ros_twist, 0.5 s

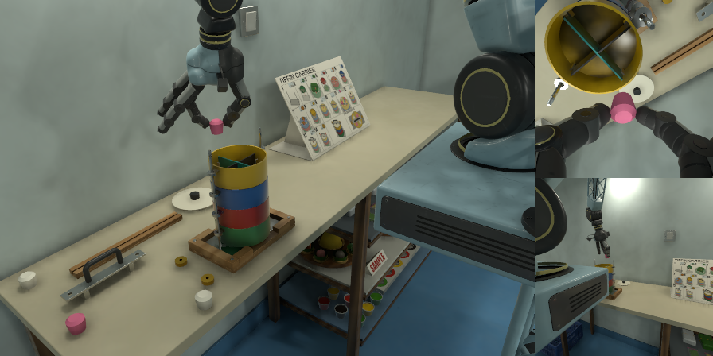R 595 163 300, 27 -14 -95, 62 78 6, 28, tips 0 -27 176, 30 113 167, 0 24 178, -30 114 166. Base. Camera -72 759 592, 59 -67 -45, -76 -64 -4

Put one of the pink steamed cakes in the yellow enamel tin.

twist: {linear: {x: -0.038, y: -0.046, z: -0.068}, angular: {x: -0.01, y: 0.01, z: -0.01}}
gripper: {position: 0.013}
thumb: {thumb_x: 0.000, thumb_y: 0.000, thumb_z: 0.000}
index: {index_x: 0.000, index_y: 0.000, index_z: 0.000}
middle: {middle_x: 0.000, middle_y: 0.000, middle_z: 0.000}
ring: {ring_x: 0.000, ring_y: 0.000, ring_z: 0.000}
cmd_vel: {linear: {x: 0.000, y: 0.000}, angular: {z: 0.000}}
